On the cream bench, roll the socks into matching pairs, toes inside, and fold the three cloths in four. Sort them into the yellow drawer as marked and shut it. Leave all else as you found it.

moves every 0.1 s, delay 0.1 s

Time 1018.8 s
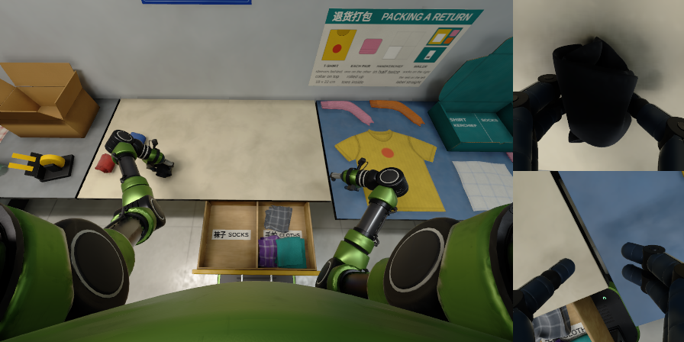C562 R593695340500595531592512462044t500469645i512530647m488530646e559655247 L395710366499600508600501499032t500524645i512475647m488475647e423642288 E500562

L501488498502500500500
L502486497503500500500
L504485497503500500500
L505484496503500500500
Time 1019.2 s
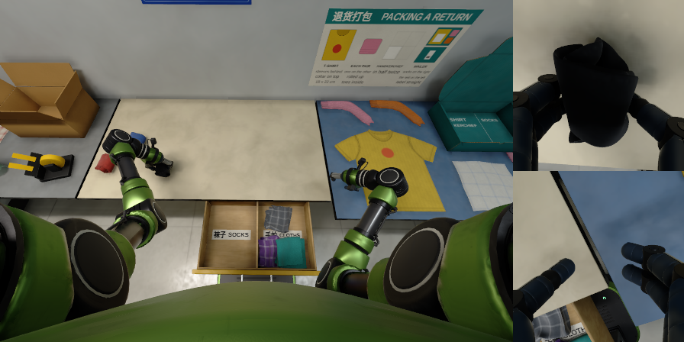C562 R593695340500595531592512462044t500469645i512530647m488530646e559655247 L396706365499599511600501499032t500524645i512475647m488475647e424643286 E500562

L505484497504500500500
L505486497
L505488497503500500500
L504490498
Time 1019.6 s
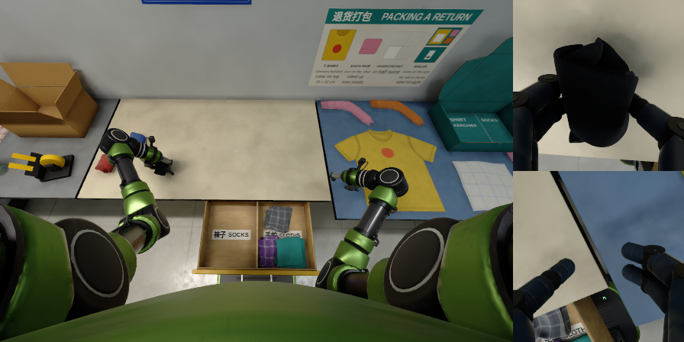C562 R593695340500595531592512462044t500469645i512530647m488530646e559655247 L397701364499599515600501499032t500524645i512475647m488475647e426645283 E500562

L504492498
L503495499501500500500
hold
hold
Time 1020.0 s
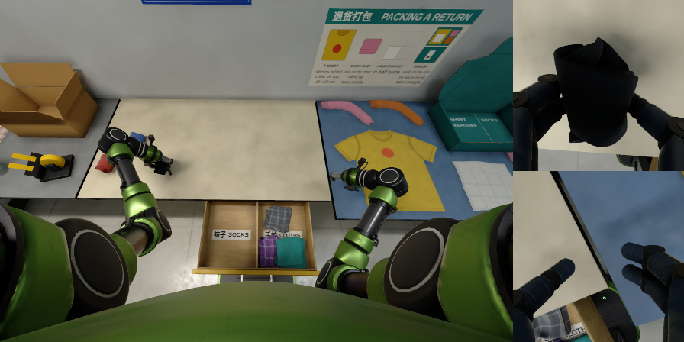C562 R593695340500595531592512462044t500469645i512530647m488530646e559655247 L399698364499599517600501499032t500524645i512475647m488475647e427646281 E500562

L500499499
hold
hold
hold
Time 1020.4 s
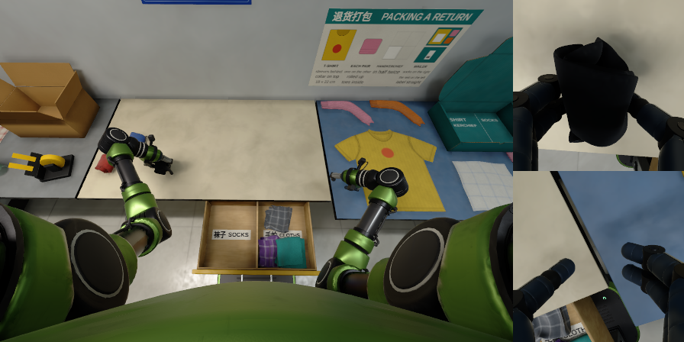C562 R593695340500595531592512462044t500469645i512530647m488530646e559655247 L399698364499599517600501499032t500524645i512475647m488475647e427646281 E500562

hold
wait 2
L506498496
L512497492501500500500
L521496487
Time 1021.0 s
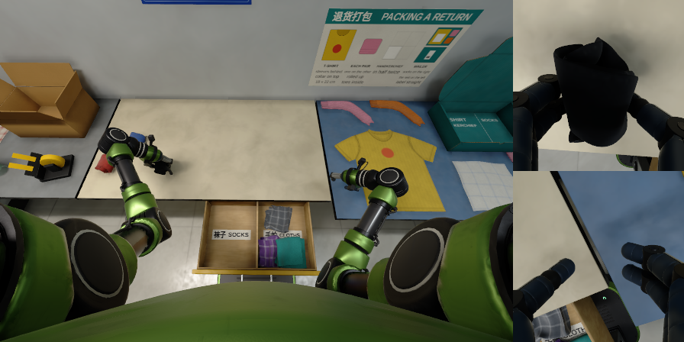C562 R593695340500595531592512462044t500469645i512530647m488530646e559655247 L399698364499599517600501499032t500524645i512475647m488475647e427646281 E500562

L528495483502500501500
L532495481
L533495480502500500500
L533495481
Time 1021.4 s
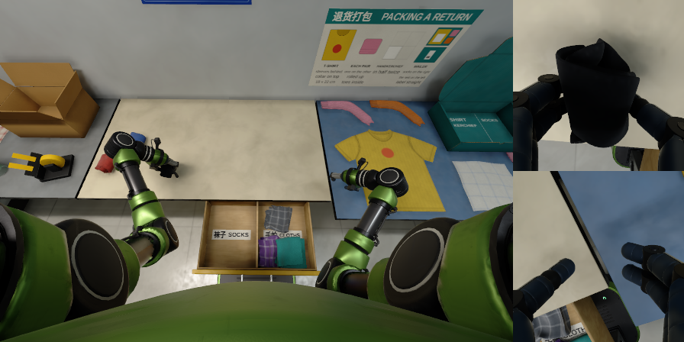C562 R593695340500595531592512462044t500469645i512530647m488530646e559655247 L408696359498598519600502499032t500524645i512475647m488475647e433650273 E500562

L533495481502500500500
L532495481502500500500
L532495479
L531496478
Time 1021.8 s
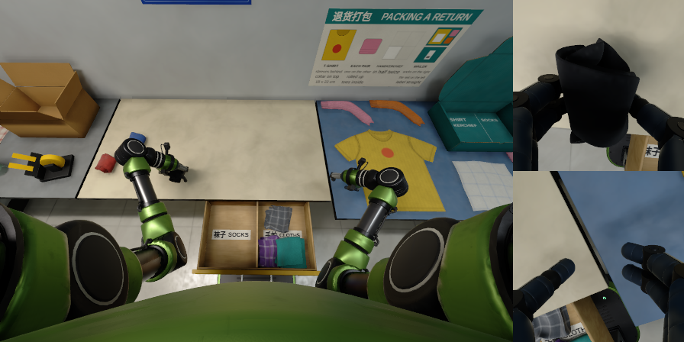C562 R593695340500595531592512462044t500469645i512530647m488530646e559655247 L419695352498598521600502499032t500524645i512475647m488475647e440653264 E500562

L529498476
L526500473
L524502471499500499500
L522503469498500499500
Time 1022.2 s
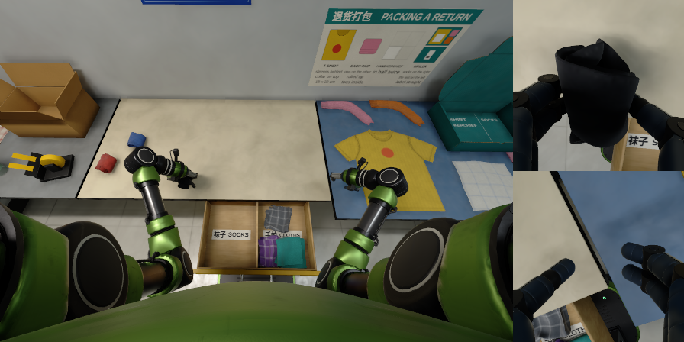C562 R593695340500595531592512462044t500469645i512530647m488530646e559655247 L429694344498598521600502499032t500524645i512475647m488475647e445655254 E500562

L521504469
L521505468498500500500
L521505468498500500500
L521504469497500500500
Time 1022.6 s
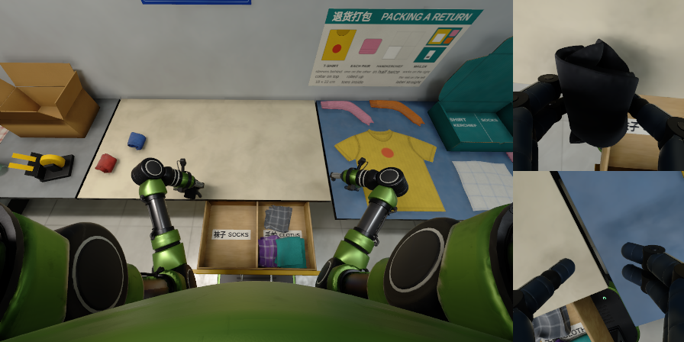C562 R593695340500595531592512462044t500469645i512530647m488530646e559655247 L437696334498598519600502499032t500524645i512475647m488475647e449655243 E500562

L521504469
L521504469498500499500
L521505468498500499500
L521504469498500499500
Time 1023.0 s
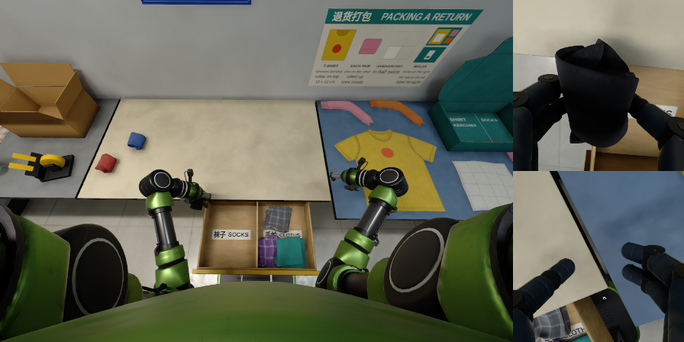C562 R593695340500595531592512462044t500469645i512530647m488530646e559655247 L445697323498599517600502499032t500524645i512475647m488475647e452654232 E500562

L521504469497500499500
L521504469
L521504469498500500500
L521505468498500500500
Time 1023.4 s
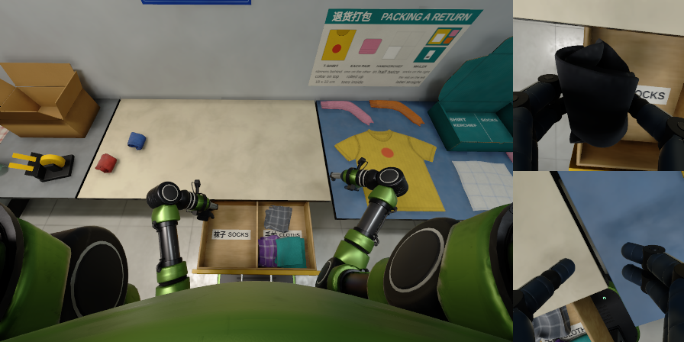C562 R593695341500595531592512462044t500469645i512530647m488530646e559655247 L452699312499599514600501499032t500524645i512475647m488475647e454651221 E500562

L521505468498500499500
L521505468498500499500
L521504469498500499500
L521504469498500500500
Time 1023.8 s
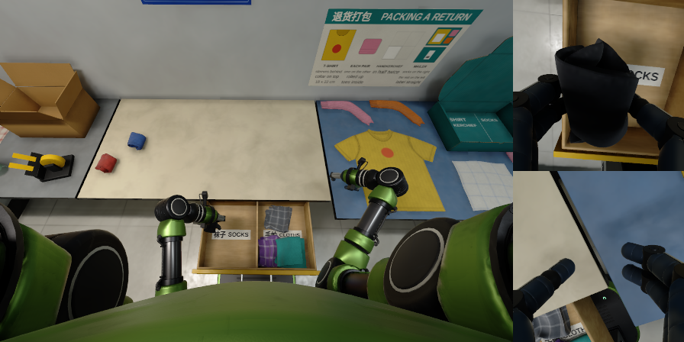C562 R593695341500595531592512462044t500469645i512530647m488530646e559655247 L460701301499599511600501499032t500524645i512475647m488475647e452647209 E500562

L520505469498500499500
L519508469497500499500
L517511469497500499500
L514517471497500499500
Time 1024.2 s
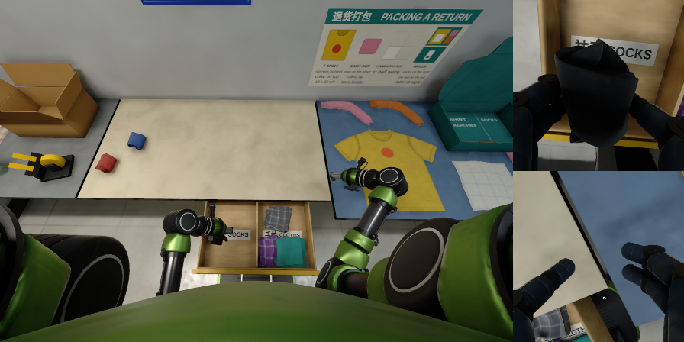C562 R593695341500595531592512462044t500469645i512530647m488530646e559655247 L467703290499600508600501499032t500524645i512475647m488475647e445642200 E500562

L509523474496500499500
L506528477496500499500
L504531479496500500500
L503533483497500500500
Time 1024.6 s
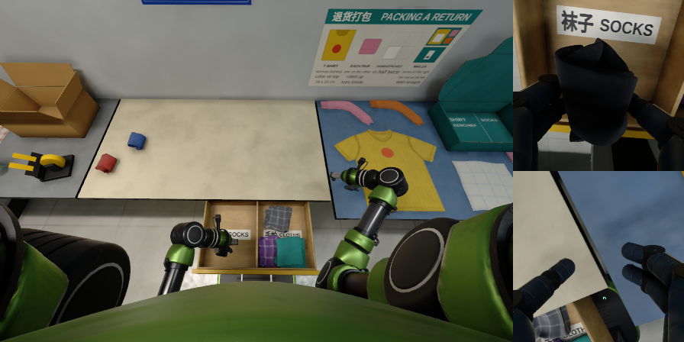C562 R593695341500595531592512462044t500469645i512530647m488530646e559655248 L471710281500600504600500499032t500524645i512475647m488475647e439639195 E500562

L502533487497500500500
L501529492
L500522496
L500513498
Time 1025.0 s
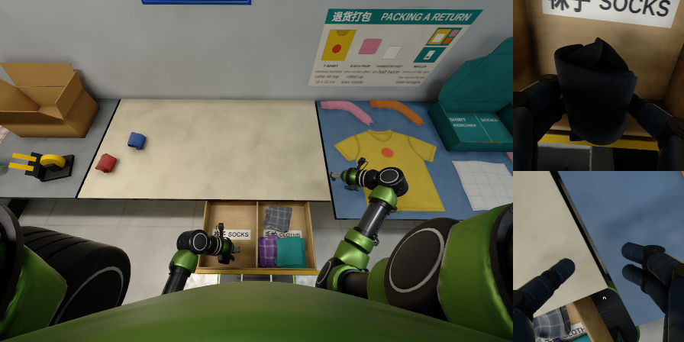C562 R593695341500595531592512462044t500469645i512530647m488530646e559655248 L472722276500600500600500499032t500524645i512475647m488475647e436639196 E500562

L500506499
hold
hold
hold
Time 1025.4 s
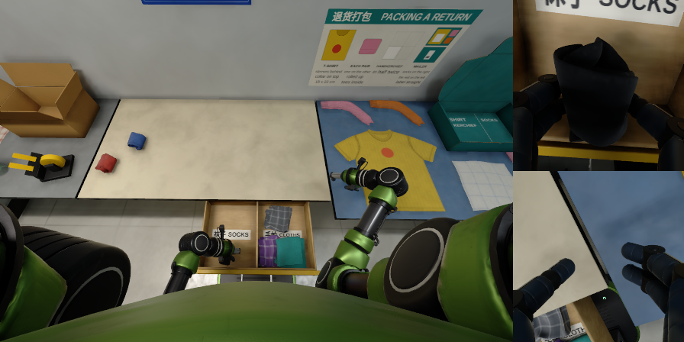C562 R593695341500595531592512462044t500469645i512530647m488530646e559655247 L472725275500600500600500499032t500524645i512475647m488475647e436640197 E500562

hold
hold
L499500500
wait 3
L499503500
L499507500
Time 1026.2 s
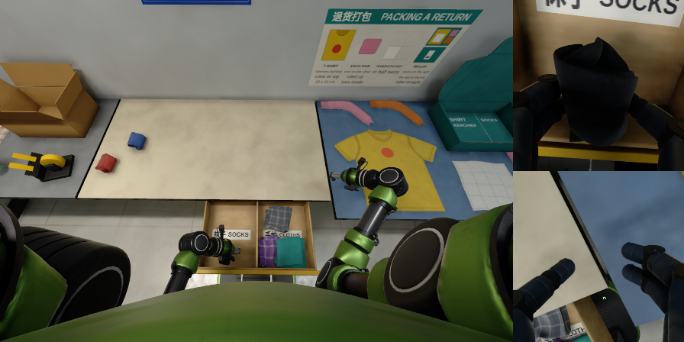C562 R593695341500595531592512462044t500469645i512530647m488530646e559655247 L472725275500600500600500499032t500524645i512475647m488475647e436640197 E500562

L500510500
L501511499
L504510499
L506509499
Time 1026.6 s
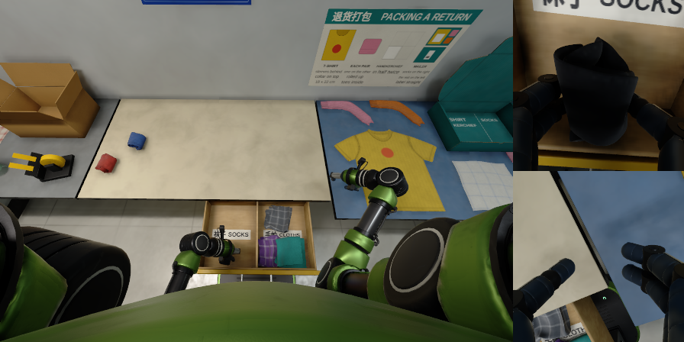C562 R593695341500595531592512462044t500469645i512530647m488530646e559655247 L472728275500600500600500499032t500524645i512475647m488475647e437640198 E500562

L509509500
L512508500
L513509500
L514509500
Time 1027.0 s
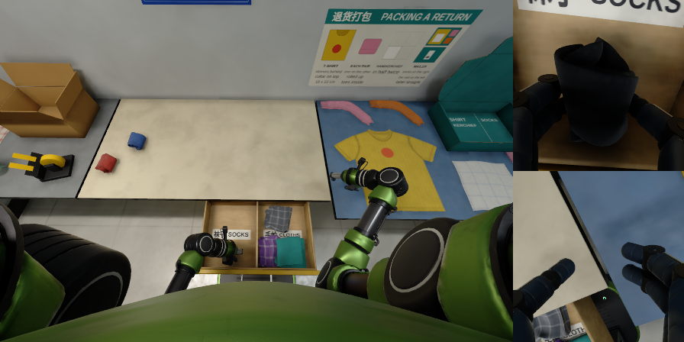C562 R593695341500595531592512462044t500469645i512530647m488530646e559655248 L475732275500600500600500499032t500524645i512475647m488475647e432641201 E500562

L513509499
L513509499
L512509499
L511509499
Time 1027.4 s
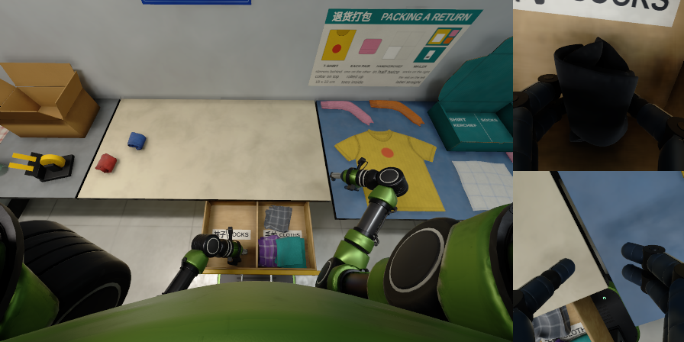C562 R593695341500595531592512462044t500469645i512530647m488530646e559655247 L479735275500600500600500499032t500524645i512475647m488475647e427643206 E500562

L510508500
L508508500
L506507500
L504507499
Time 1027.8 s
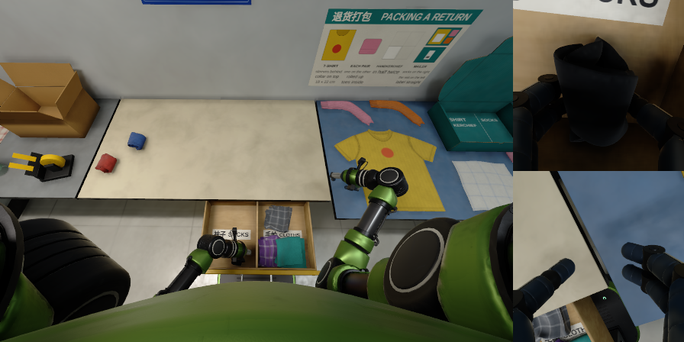C562 R593695341500595531592512462044t500469645i512530647m488530646e559655247 L483738275500600500600500499032t500524645i512475647m488475647e424644210 E500562

L502505499
L501504500
hold
hold
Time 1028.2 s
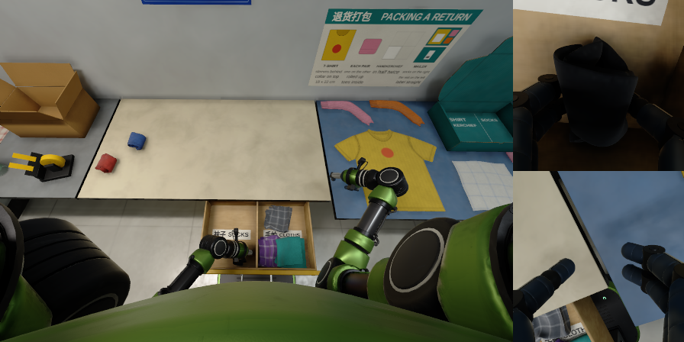C562 R593695341500595531592512462044t500469645i512530647m488530646e559655247 L484740275500600500600500499032t500524645i512475647m488475647e424645212 E500562

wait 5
Lt500503501i500497500m500497500
Lt500516502i500485501m500485501
Lt500528501i500474500m500474500
Lt500528499i500473499m500473499
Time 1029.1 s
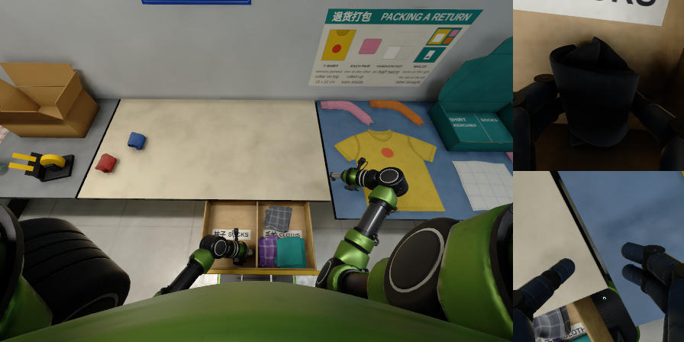C562 R593695341500595531592512462044t500469645i512530647m488530646e559655247 L484740275500600500600500499047t500532647i512468647m488468648e424645212 E500562

hold
Li500491499
hold
Lt500501500
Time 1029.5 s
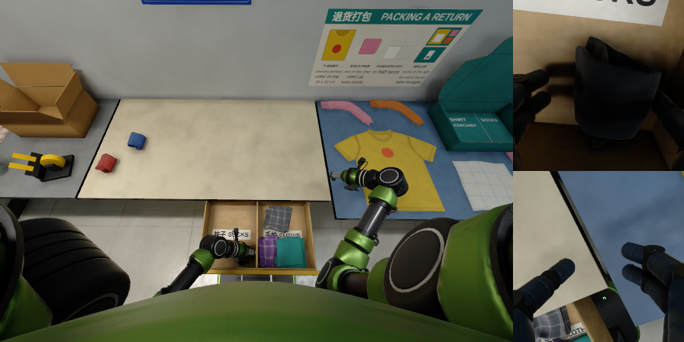C562 R593695341500595531592512462044t500469645i512530647m488530646e559655247 L484740275500600500600500499093t500556645i512446646m488446646e424645212 E500562

L499500499
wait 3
L499500500
hold
L498500500
hold
